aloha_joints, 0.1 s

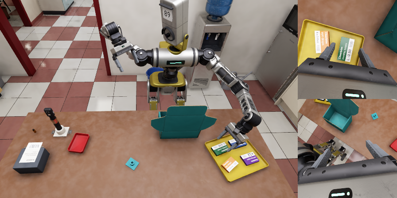R joints 64 133 -19 129 -26 81 -24, 217 -293 371, 41 40 -82, 70 -71 0, 110. L joints 62 40 -49 69 -96 84 -52, 574 233 78, 15 -46 -88, -95 -32 0, 73. Torso joints 378. Base. Camera 1037 -242 947, -69 6 -72, 6 100 2
[1.084, 0.693, -0.850, 1.201, -1.668, 1.468, -0.901, 0.66, 1.111, 2.316, -0.329, 2.247, -0.449, 1.417, -0.427, 1.00, 0.378, 0.000, 0.000, 0.000]

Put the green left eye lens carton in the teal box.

[1.079, 0.694, -0.850, 1.203, -1.669, 1.462, -0.902, 0.66, 1.111, 2.315, -0.329, 2.247, -0.449, 1.417, -0.427, 1.00, 0.378, 0.000, 0.000, 0.000]
